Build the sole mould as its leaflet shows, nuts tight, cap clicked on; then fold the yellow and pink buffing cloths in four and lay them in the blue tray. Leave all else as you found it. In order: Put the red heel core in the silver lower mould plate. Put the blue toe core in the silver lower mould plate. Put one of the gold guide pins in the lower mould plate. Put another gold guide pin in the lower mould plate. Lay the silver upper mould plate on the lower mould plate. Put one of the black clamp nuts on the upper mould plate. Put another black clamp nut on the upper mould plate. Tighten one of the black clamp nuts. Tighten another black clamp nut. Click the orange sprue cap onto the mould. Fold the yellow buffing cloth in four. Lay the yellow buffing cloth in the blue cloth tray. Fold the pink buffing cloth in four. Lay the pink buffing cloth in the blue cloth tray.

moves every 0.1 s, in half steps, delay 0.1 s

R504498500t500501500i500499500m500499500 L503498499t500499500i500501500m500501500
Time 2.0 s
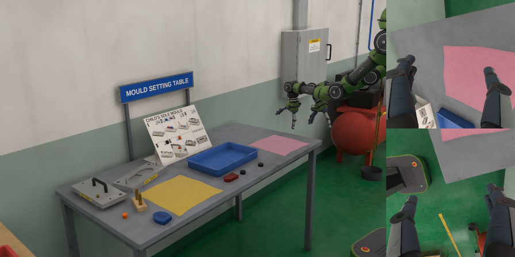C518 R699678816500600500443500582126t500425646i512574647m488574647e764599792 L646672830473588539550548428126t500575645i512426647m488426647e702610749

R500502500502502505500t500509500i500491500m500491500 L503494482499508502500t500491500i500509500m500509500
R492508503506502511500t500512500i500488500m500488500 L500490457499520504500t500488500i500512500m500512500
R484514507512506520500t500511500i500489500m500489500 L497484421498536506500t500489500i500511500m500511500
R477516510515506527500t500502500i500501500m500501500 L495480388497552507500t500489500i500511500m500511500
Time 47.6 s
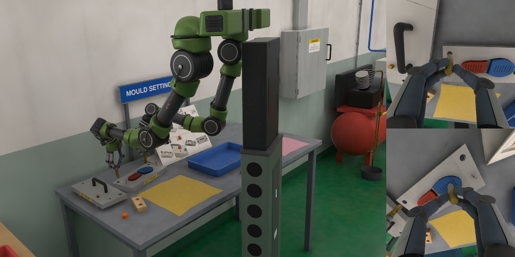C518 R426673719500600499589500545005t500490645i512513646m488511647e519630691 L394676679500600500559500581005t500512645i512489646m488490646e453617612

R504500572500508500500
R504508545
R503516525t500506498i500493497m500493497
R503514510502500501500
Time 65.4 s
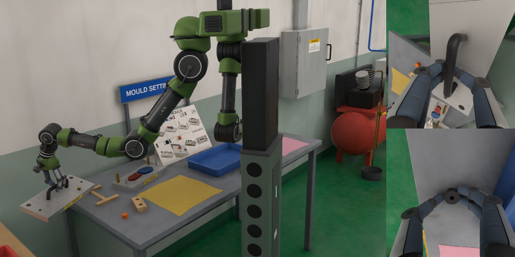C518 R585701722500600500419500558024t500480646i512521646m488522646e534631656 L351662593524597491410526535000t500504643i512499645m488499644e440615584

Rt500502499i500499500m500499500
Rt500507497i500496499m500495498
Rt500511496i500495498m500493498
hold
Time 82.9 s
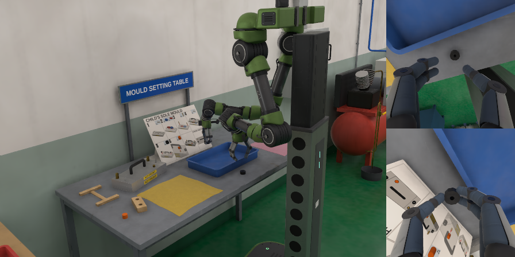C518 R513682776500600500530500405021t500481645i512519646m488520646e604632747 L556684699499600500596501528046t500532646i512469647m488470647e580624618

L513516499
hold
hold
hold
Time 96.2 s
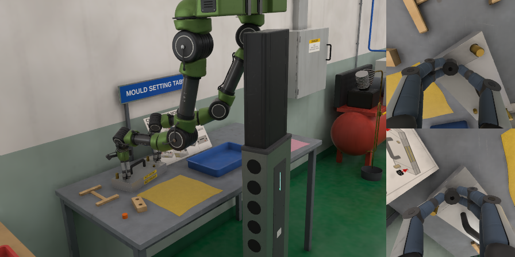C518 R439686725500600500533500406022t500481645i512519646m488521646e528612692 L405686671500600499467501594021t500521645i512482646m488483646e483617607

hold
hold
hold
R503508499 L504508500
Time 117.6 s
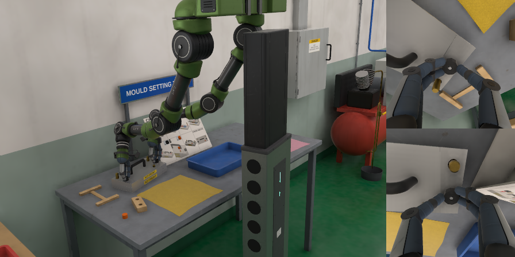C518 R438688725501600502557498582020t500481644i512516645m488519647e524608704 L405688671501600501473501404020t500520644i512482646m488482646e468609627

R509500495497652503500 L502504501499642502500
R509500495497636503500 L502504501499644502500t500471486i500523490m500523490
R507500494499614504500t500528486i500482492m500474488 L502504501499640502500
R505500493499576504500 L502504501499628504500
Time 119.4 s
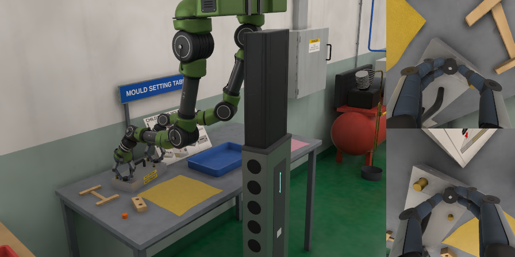C518 R439688724500600500600500499028t500475645i512520646m488522647e537614695 L405688671500600500400500501028t500524645i512479647m488479646e484617611

Ri500506501 Lt500504500m500495500
Rt500499500 Li500498500
hold
R501494498 L503494499
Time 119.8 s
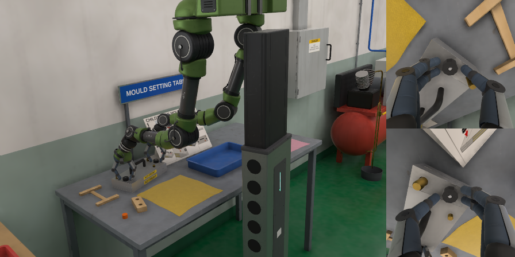C518 R439688724500600500600500499039t500471645i512527647m488527647e537614695 L405688671500600500400500501039t500528645i512473647m488473646e484617611

R501486498 L503486499
R501478498500484500500 L503480499500486500500
R503476499500456500500i500501500 L501474498500462500500
R503478499500420500500 L501478498500432500500
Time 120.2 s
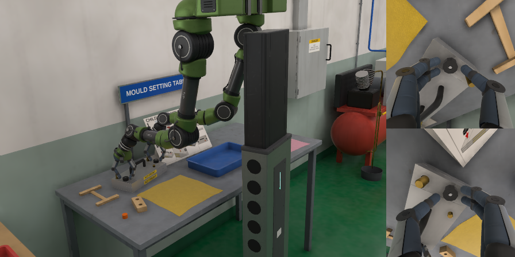C518 R439686724500600500600500507039t500471645i512527647m488527647e537614696 L405686671500600500400500493039t500528645i512473647m488473646e483617612

R503486499500388500500 L503486499500404500500
R500492500500366500500 L502494501500384500500
R500496500499352502500 L500496500500374500500
R498496499497348501500 L500496500498370499500
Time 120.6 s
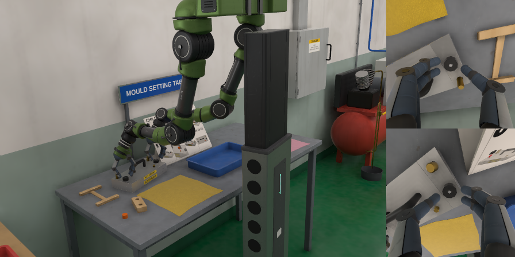C518 R439684724501600501572499569039t500471645i512528647m488528647e529611701 L405684671500600501421501438039t500528645i512473647m488473646e477614619

R501496498497348501500 L501496498498370499500
R501496496498348499500 L503496497498370499500
R504496495498348499500 L504496495498370499500
R504496495500348500500 L504496495507372503500
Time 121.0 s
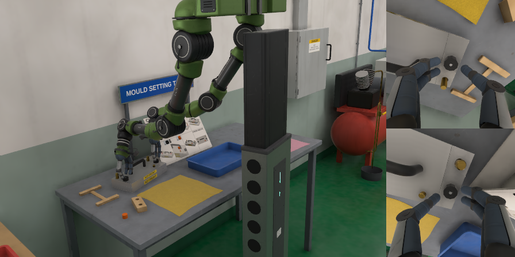C518 R439684724500600501493499600039t500471645i512528647m488528647e514601708 L405684671500600501484501401039t500528645i512473647m488473646e468608628

R506496496503348503500 L505498493521376513500
R506496496505348504500 L507498494531376519500
R508494497507348505500 L509500493534370518500
R508494497506348502500 L507498494527364507500
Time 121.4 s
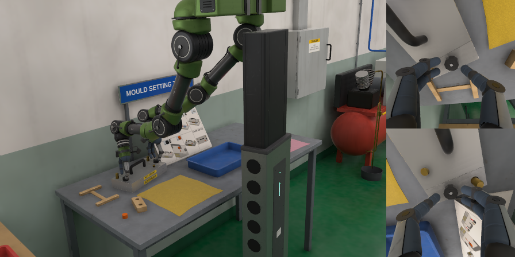C518 R439684724495600502414495550039t500471645i512528647m488528647e503593707 L406684671486598513560519422039t500528645i512473647m488473646e468610623

R505496498505348498500 L505498498518360492500
R503498499503346493500 L501496503503362475500
R501498503503348488500 L496498505491368462500
R501498503503348488500 L496498505488374459500
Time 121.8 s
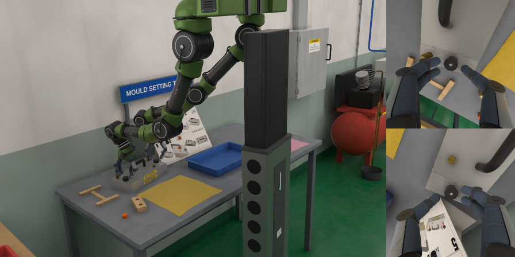C518 R439684724496600500403496477039t500471645i512528647m488528647e502594701 L406684671488599506597513479039t500528645i512473647m488473646e464609621

R504498501503348493500 L499496504495376470500
R504498500503348497500 L504496501498374484500
R507496498503348499500 L507496498500370496500
R507494498502348501500 L507496498500370500500
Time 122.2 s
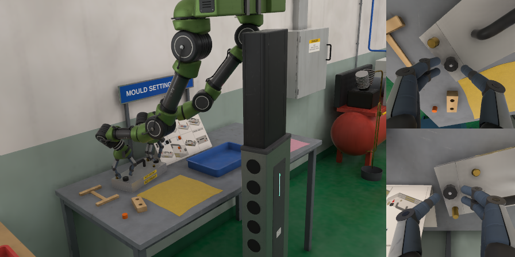C518 R439684724500600499455499411039t500471645i512528647m488528647e514604694 L405684671500600500588501548039t500528645i512473647m488473646e463609618

R506496500502348501500 L504496500502368501500
R503498503502356501500 L502498501502370501500
R501500503501374503500 L501498503502370501500
R499498504501406503500 L502500501502370501500
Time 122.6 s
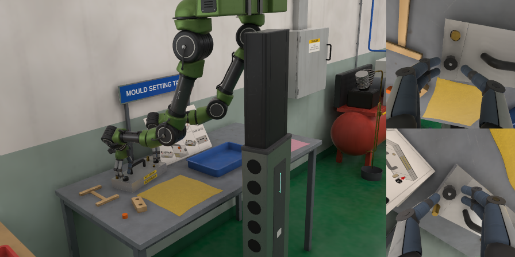C518 R439684724501600499535499406039t500471645i512528647m488528647e529612692 L405684671500600499531501595039t500528645i512473647m488473646e474615611

R501498503501444503500 L502498501502370501500
L502498501502378501500
L502496501502392501500
L502498501501418503500
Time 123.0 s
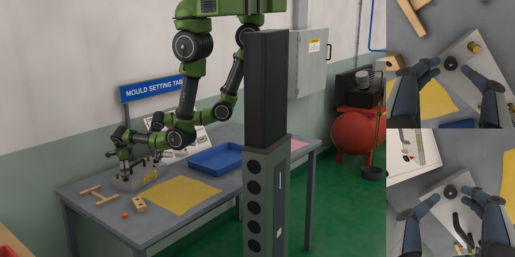C518 R439684725500600500557500418039t500471645i512528647m488528647e533613692 L405684671501600499462501593039t500528645i512473647m488473646e483617607

L501498503501452503500
hold
hold
hold
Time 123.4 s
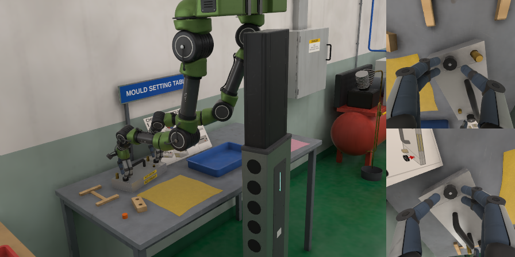C518 R439684725500600500557500418039t500471645i512528647m488528647e533613692 L405684671500600500444500583039t500528645i512473647m488473646e485618606

L503498499
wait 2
R503512499t500508500i500491500m500491500 L503512499t500493500i500509500m500508500
R503526499t500512500i500488500m500488500 L503524499t500489500i500512500m500512500
R503528499t500512500i500488500m500488500 L503526499t500489501i500512500m500512500
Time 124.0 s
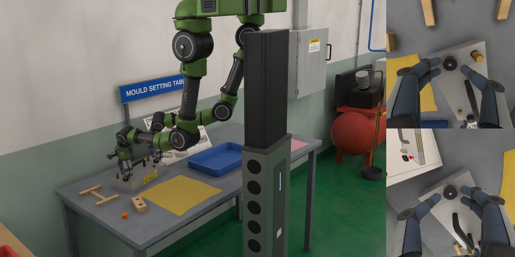C518 R439686725500600500557500418027t500477645i512522647m488522647e532613692 L405686671500600500444500583028t500523645i512479647m488478647e485618606

R503520499t500504499i500496499m500496499 L503520499t500496501i500506500m500505500
Rt500504498i500498498m500497498 Lt500496499i500505499m500503499
Lt500485493i500514494m500513495
Ri500498499m500498499 Lt500473486i500521490m500520491
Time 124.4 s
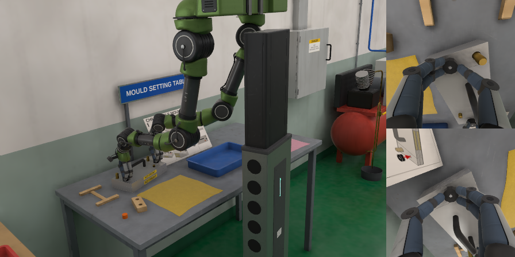C518 R439687725499600500557501418021t500480644i512518646m488518646e532613692 L405688671500600500444500583020t500520645i512482647m488482646e484617607

R503508497498506499500 L502504501500504500500t500471484i500524489m500522490
R505508498498528499500 L503502499500528500500t500472485i500523490
R505508498498560499500 L503502499501558498500t500473486m500522491
R505508498499596497500 L503502497501596498500
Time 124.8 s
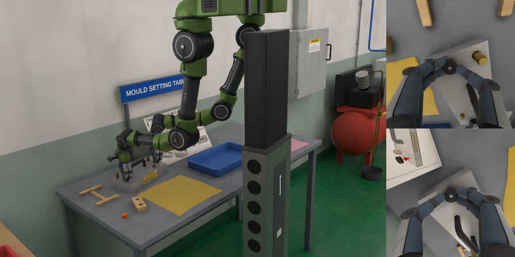C518 R439687725499600500545500411021t500480644i512518646m488519646e530612692 L405688671500600499454500589019t500519644i512482646m488483646e483617607

R506508496499624497500 L503502497501624498500
R506508496501642498500 L503502499502644501500
R506508496501650498500 L504502500503650499500
R506506496501652498500t500506499i500497499m500496499 L503502499503652499500
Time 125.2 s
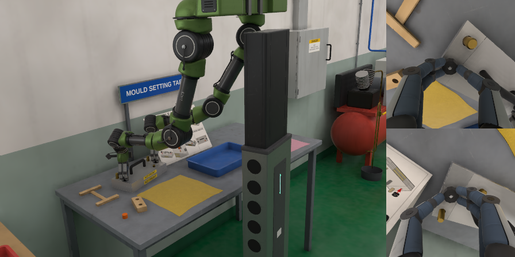C518 R439688725499600499473499404022t500479645i512518646m488519646e516606694 L405688671499600499526502596019t500519644i512483646m488483646e474615611

R505502498499652502500 L503502497501652498500
R508500497497652507500t500509498i500496500m500495499 L503502497501654498500
R510500497497652512500t500510497i500496499m500494498 L503502497501654496500
R508498497495652513500t500510497i500495499m500493498 L503502497500652496500
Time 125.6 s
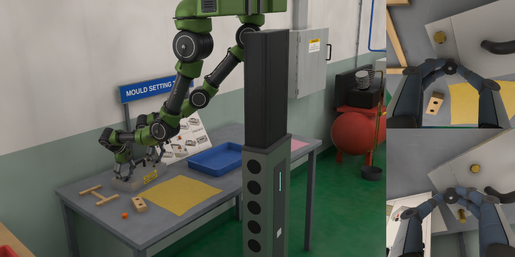C518 R439688724494600501410495457022t500480645i512518646m488519646e504596699 L405688671498600500590502543019t500519644i512483646m488483646e461608620

R508498497493652512500t500510497i500494498m500492498 L503502497499652497500
R506498496491654507500t500510497i500493498m500490497 L503502497501652509500
R503498497488654502500 L504500495505652515500
R501498496487652495500t500511497i500490497m500488496 L503502497502652507500
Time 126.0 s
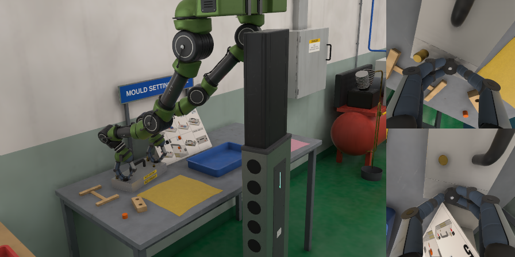C518 R439688724490599504410489541021t500481644i512519646m488520647e504595705 L405688671495600503591506460019t500519644i512483646m488483646e458605626

R501500498487650490500 L501502498491652494500
R500500500487650490500t500512496i500488496m500486495 L498502499486652492500
R502500501487650490500 L500502500487652495500
R502500501491650494500t500514495m500485495 L500502500494652500500
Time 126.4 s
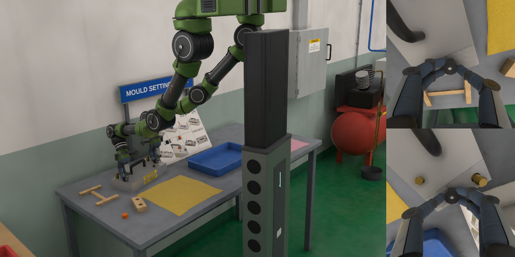C518 R439688724499600502482498598021t500481645i512518646m488519646e508597709 L405688671500600502519502402019t500519644i512483646m488483646e461604631

R504500500494648498500t500515494i500488495 L501502498496650500500
R505500498497634501500 L501502498497638501500
R505500498497614501500t500517493i500487495m500485495 L501502498497616503500
R505500498497574501500 L503502499497578503500
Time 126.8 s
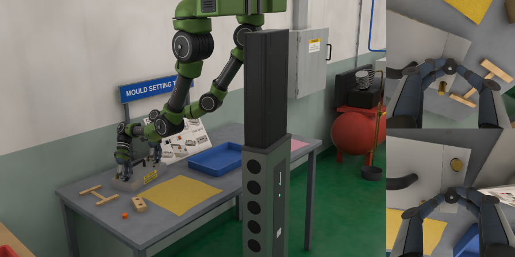C518 R439688724501600500547499588020t500481645i512518646m488519646e522607705 L405688671501600501454501411019t500519644i512482646m488483646e471610625

R506500496499540502500t500518492i500486495m500484494
Rt500519492i500485495m500483494
Rt500520491
Rt500521490i500484494m500482493
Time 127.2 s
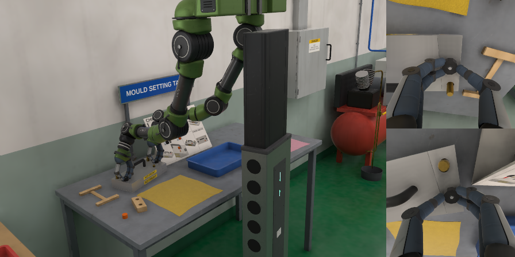C518 R438688724500600500562500579020t500481645i512518646m488519646e525609703 L405688671500600500439500421019t500519644i512482646m488484646e473612623

hold
R507498498500510500500t500522489i500483493m500481492 L503500497500512500500
R507498498500526500500 L503500497500528500500
R507498498500542500500t500523489i500481493m500479492 L503500497500544500500
R506498496500550500500t500524488 L503500497499554502500
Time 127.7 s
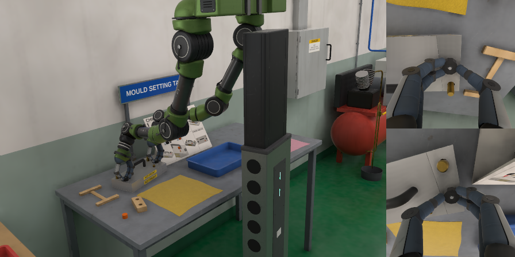C518 R438688724500600499568500573020t500481644i512518646m488518646e527610702 L405688671501600500433501425019t500519644i512482646m488484646e475613621

R506498496502544501500 L503500497499548502500
R506498496502530501500t500526487i500481492m500478491 L505500498499532502500t500473487i500525489
hold
hold
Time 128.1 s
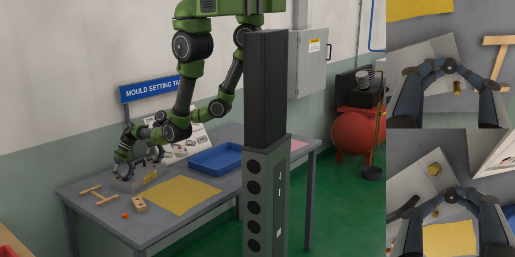C518 R438688724500600500582500557020t500481644i512517646m488519646e530612700 L405688671500600500419500442019t500519644i512481646m488484646e477614619

hold
hold
R506498496500518500500 L504500495498522499500
R506498496500536500500 L503500497498540499500
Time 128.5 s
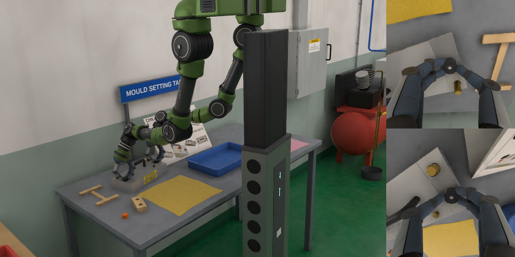C518 R438688724500600500584500555020t500481644i512517646m488519646e531612700 L405688671500600500417500444019t500519644i512481646m488484646e478614619

R506498496500550500500 L504500495500552500500
R506498496500554500500 L507500494499554502500i500527488m500517492
R506498496502540501500 L506500491499540502500
Li500528488m500514494
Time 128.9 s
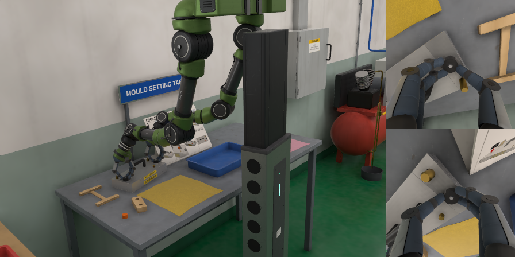C518 R438688725500600499595500531019t500481644i512515645m488519646e534613698 L404688672500600500405500469017t500519644i512480646m488489644e480615615

Rt500527487m500476490
hold
Ri500485494
hold
R508498490501510498500 Lt500486495i500515495m500506498
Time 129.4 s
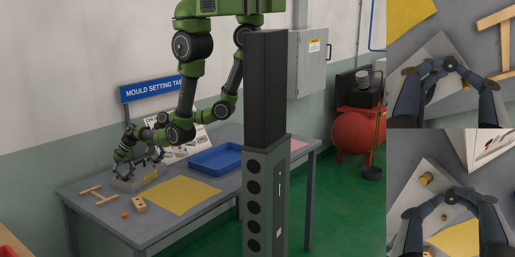C518 R438688725499600500596501528019t500481644i512515645m488520646e534613698 L404688672500600500404500472017t500519644i512480646m488489645e481616615

R508498490501524498500 Lt500501500i500501500m500501500
R506498490500536500500 L505498487t500502500i500499500m500499500
R506498490500542500500 L505496487t500503500i500498500m500498500
R506498490500538500500m500474489 Lt500503500i500497500m500496500
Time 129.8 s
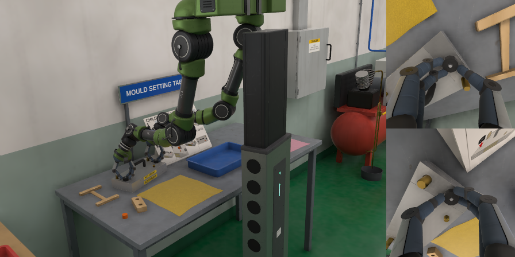C518 R438688726500600499599500513018t500481644i512513645m488520646e536614696 L405688672500600500404500472022t500522644i512478647m488487645e481616615

L504496489t500507500i500494499m500487500
Ri500488495 Lt500508501i500495500m500484501
Lt500504501m500485500
Rt500527486i500485492m500476490 Lt500502501m500494501
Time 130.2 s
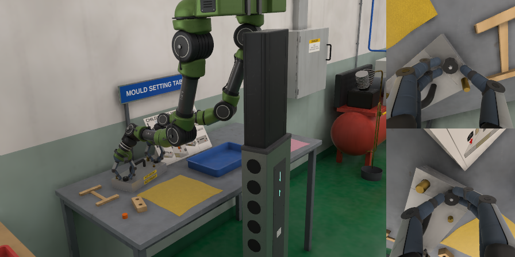C518 R439688726499600500600501503018t500481644i512512645m488521646e536614696 L405688671500600500404500473040t500529645i512472647m488471646e481616614

hold
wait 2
R506498485 L502496494m500501500
L501496492
hold
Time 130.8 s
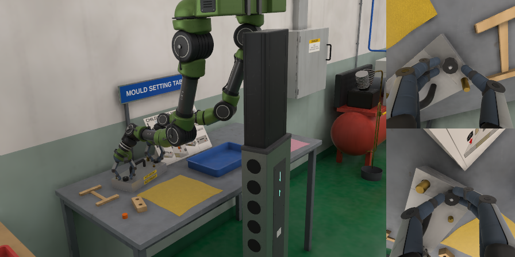C518 R438688726500600500600500503018t500481644i512512645m488521646e536614696 L405688671500600499404500473040t500529645i512472647m488471647e481616614

hold
hold
Rt500521491i500488495m500481494 L501474496
R506500485t500507497i500496498m500493498 L504450491
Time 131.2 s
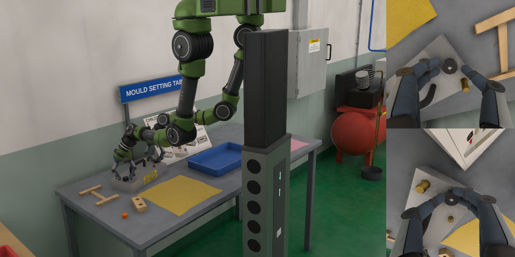C518 R438688726500600500600500503019t500481644i512512645m488521646e536614696 L405687671500600499404500473040t500529645i512472647m488472647e482616614

Rt500499500i500501500m500501500 L506436464
R506496485t500498500i500502500m500502500 L510440431500498500500
R505476487t500497500i500503500m500503500 L515466396500496500500
R507454492t500497500i500502499m500505500 L517492376500494500500
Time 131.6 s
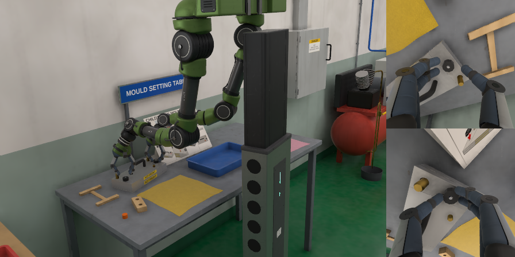C518 R439688724500600499600500502026t500477645i512518646m488523646e537614695 L406678662500600500404500472040t500529645i512472647m488472647e487618608

R525436491503498499500t500493500i500510500m500505500 L519512366500492500500
R551434486503494499500t500494501i500512501m500504500 L520520364500492500500
R584454478503486499500t500496501i500509501 L520522362500492500500
R609480470500480500500 L523522361500492500500
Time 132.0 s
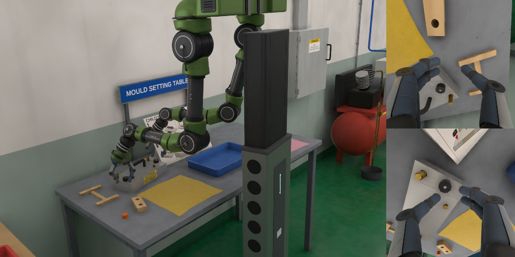C518 R448678721500600500600500506040t500471645i512527646m488528647e544617693 L409681636500600500406500467040t500529645i512472647m488472647e497619597

R624498465500476500500 L523520361498492499500
R629506463500474500500 L523520361497492501500
R629510463500474500500i500501500 L522520364497492501500
R627510462500474500500 L519520370499492502500
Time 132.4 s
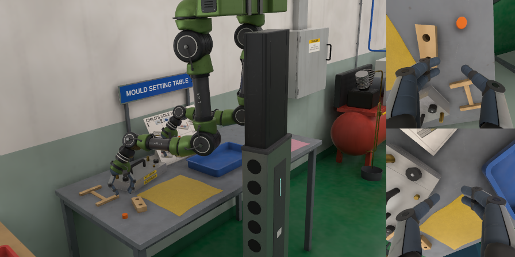C518 R466678716499600500598501519040t500471645i512528646m488528647e563619686 L412684616500600500407500463040t500529645i512472647m488472647e509618593

R627512462501474498500 L517516393
R627510462501474498500 L514512417499496502500
R624510463499474497500 L509506450
R617510465498476499500 L504502474498498499500
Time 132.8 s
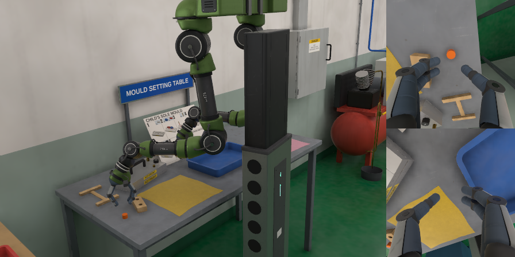C518 R487680710500600500594500533040t500471645i512528646m488528647e580617677 L414686601500600500408500461040t500529645i512472647m488472647e514618594

R598508470498480499500
R573506478500484500500
R544502487
R522502494
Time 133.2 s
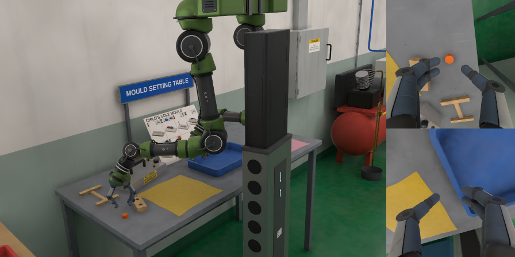C518 R500681706500600500591500542040t500471645i512528646m488528647e590614670 L414687600501600500408500460040t500529645i512472647m488472647e514618594

hold
hold
L502500501
hold
hold
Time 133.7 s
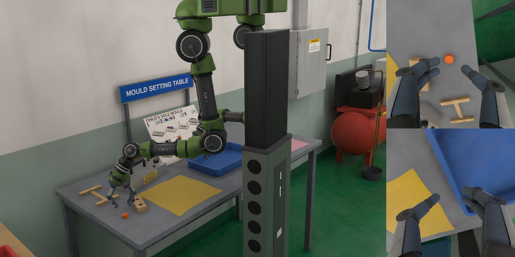C518 R501681705500600500590500543040t500471645i512528646m488528647e591614670 L414687600501600500408500460040t500529645i512472647m488472647e514618594

hold
hold
L501500503
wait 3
L500518504
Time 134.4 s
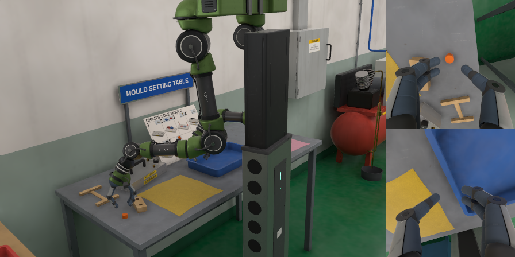C518 R501681705500600500590500543040t500471645i512528646m488528647e591614670 L414687600501600500408500460040t500529645i512472647m488472647e514618594

L500536506
L499554508
L500558506
L501556503
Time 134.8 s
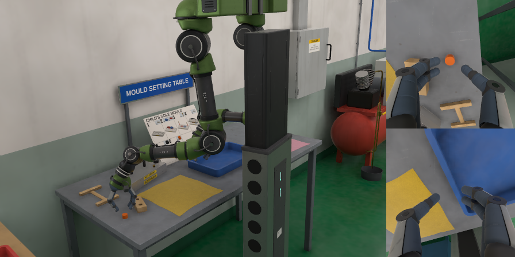C518 R501681705500600500590500543040t500471645i512528646m488528647e591614670 L414694601501600500408500460040t500529645i512472647m488472647e512618594

L502546501
L501530498
L501516498
hold
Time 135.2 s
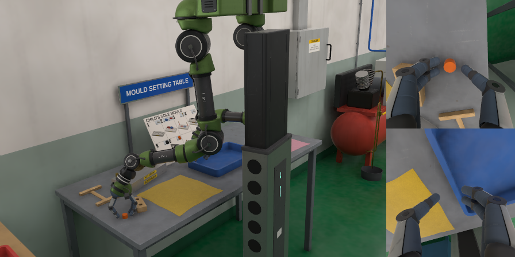C518 R501681705500600500590500543040t500471645i512528646m488528647e591614670 L414700602501600500408501460040t500529645i512472647m488472647e511618594

hold
hold
Lt500496500i500505500m500504500
Lm500505500
L501500498t500495500i500505500m500505500
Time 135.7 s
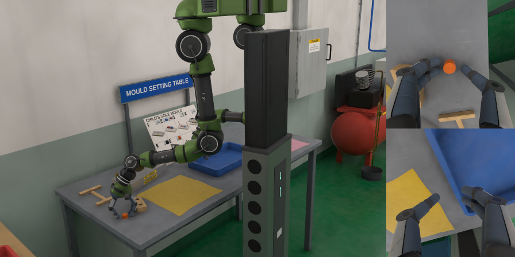C518 R501681705500600500590500543040t500471645i512528646m488528647e591614670 L414701601501600500408500460033t500526645i512476647m488475647e510618595

Lt500496500i500505500m500505500
Lt500496500i500505500m500505500
Lt500496500i500505500m500505500
Lt500496500i500505500m500505500
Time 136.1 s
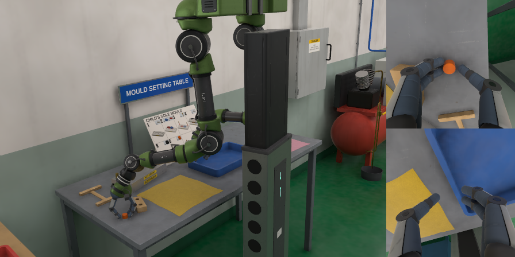C518 R501681705500600500590500543040t500471645i512528646m488528647e591614670 L414701601501600500408500460024t500522645i512481647m488480647e510618595

Lt500496500i500505500m500505500
Lt500496500i500505500m500505500
Lt500496500i500505500m500505500
Lt500499500i500501500m500501500
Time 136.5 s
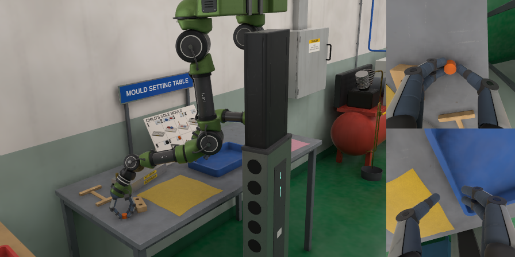C518 R501681705500600500590500543040t500471645i512528646m488528647e591614670 L414701601501600500408500460017t500519646i512485647m488484647e510618595

Lt500495498i500504498m500504498
Lt500490496i500508497m500508497
L502496501t500487495i500510496m500510496
L502474505
